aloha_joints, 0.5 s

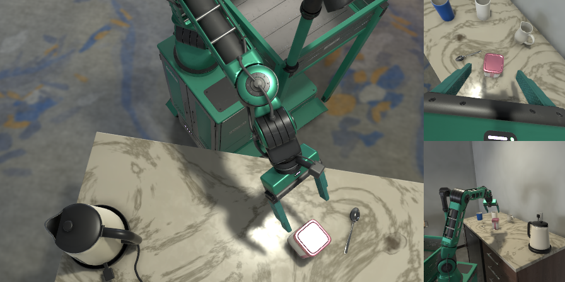R joints -34 16 51 92 8 41 -19, 404 613 228, -3 59 -81, 100 4 0, 111. Camera 685 613 1190, -20 -27 -94, -81 58 0
[-0.597, 0.279, 0.895, 1.608, 0.136, 0.724, -0.339, 0.86]

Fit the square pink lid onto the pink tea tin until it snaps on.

[-0.580, 0.268, 0.901, 1.610, 0.120, 0.737, -0.332, 0.86]
